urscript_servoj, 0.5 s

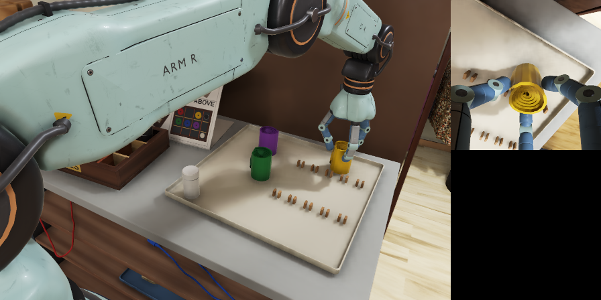R joints 14 71 37 1 67 81, 674 -168 63, 0 0 -100, -9 -100 0, 45, tips 0 -30 147, 27 15 147, -27 16 147. Torso joints 311. Base. Camera -65 -249 488, 75 40 -53, 48 -88 1
servoj([0.2403, 1.2417, 0.6415, 0.0223, 1.1747, 1.4129])
rq_move(174)
set_thumb([0.000, -0.030, 0.147])
set_index([0.027, 0.015, 0.147])
set_middle([-0.027, 0.016, 0.147])
set_torso([0.311])
set_base([0.000, 0.000, 0.0000])

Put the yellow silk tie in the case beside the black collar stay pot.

servoj([0.2408, 1.2124, 0.6555, 0.0222, 1.1899, 1.4128])
rq_move(182)
set_thumb([0.000, -0.028, 0.146])
set_index([0.025, 0.014, 0.146])
set_middle([-0.025, 0.015, 0.146])
